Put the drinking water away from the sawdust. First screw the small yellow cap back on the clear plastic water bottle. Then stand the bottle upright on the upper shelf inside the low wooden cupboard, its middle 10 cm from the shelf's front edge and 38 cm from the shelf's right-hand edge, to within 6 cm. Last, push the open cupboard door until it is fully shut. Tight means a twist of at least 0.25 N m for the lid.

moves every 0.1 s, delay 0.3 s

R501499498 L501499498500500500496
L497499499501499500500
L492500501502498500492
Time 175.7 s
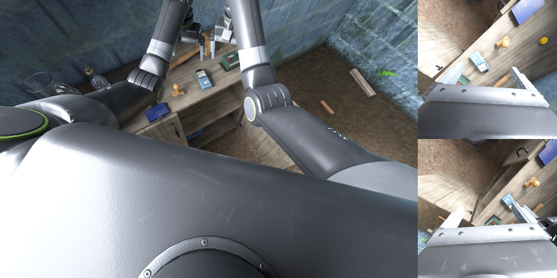C569 R517612372500600500403500523110e534584305 L477627393500600500403500523110e453597327

L483501503504496500500
L473502505507494499487
L464503507509493499500
L456503507511492499496
L452503507512490499500
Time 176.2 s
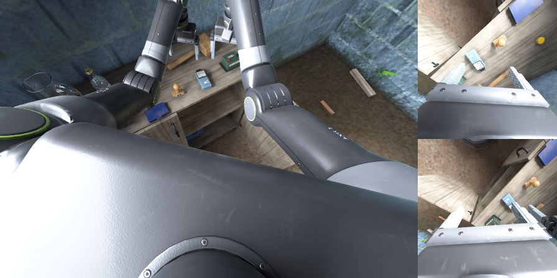C569 R517612372500600500403500523110e534584305 L471628394500600505402499518097e449599327

L451502506512490499495
L451500504512491499500
L450498501513491500495
L450497498513491500500
L450496495512492500495
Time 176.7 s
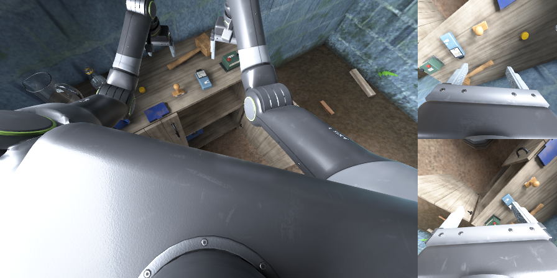C569 R517612372500600500403500523110e535584306 L446630399500597526400499501088e429604320

L451494491511493500500
L452492488511493501497
L452491485510494501500
L454490482509494501500
L455490479509495502500
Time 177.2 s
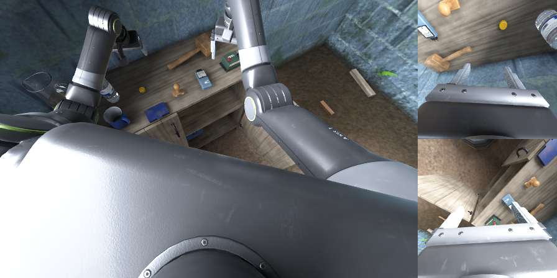C569 R518612372500600500403500523110e535584306 L418628396494589546401501486075e404604306

L456491476508496502500
L457493474506496502500
L459495472504496501500
L464497472503497501500
L470499475502498501500
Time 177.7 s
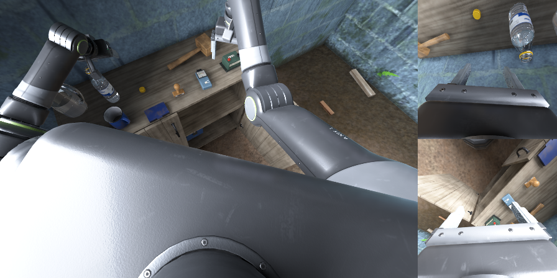C569 R518612372500600500403500523110e536584306 L393624386486580559403501476075e378592286

L478500481501499501500
L486500487
L493500492
L497499496
hold
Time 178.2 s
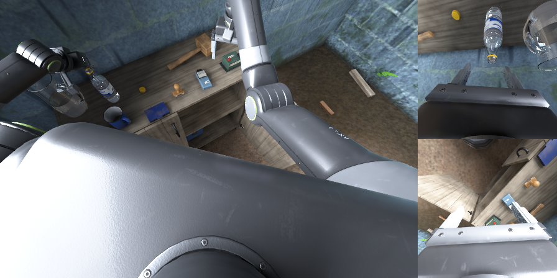C569 R518612373500600500403500523110e536584306 L376624374482577562404500472075e363571271

hold
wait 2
L501498497
L502497496
hold
L501498497
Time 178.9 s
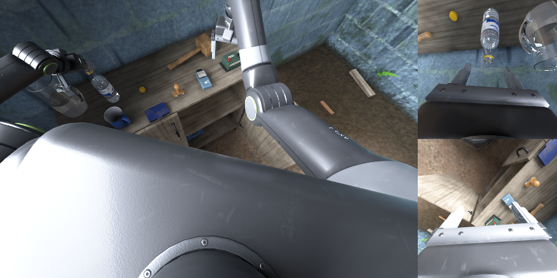C569 R518612373500600500403500523110e536584306 L375624372482577561404500472075e362567270

hold
hold
L499502501501499500493
L497507505
L496514510
